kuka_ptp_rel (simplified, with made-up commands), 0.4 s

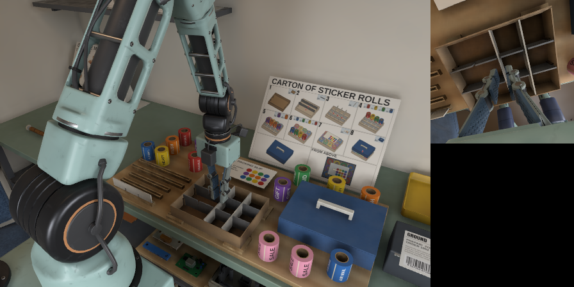R joints 3 32 10 122 -12 26 17, 433 38 88, 1 0 -100, -2 -100 0, 16. Torso joints 381. Base. Camera -111 -341 664, 69 49 -53, 57 -82 -3

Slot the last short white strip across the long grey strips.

PTP_REL {A1 -7.78, A2 -3.47, A3 -3.70, A4 0.89, A5 4.57, A6 2.20, A7 15.65}
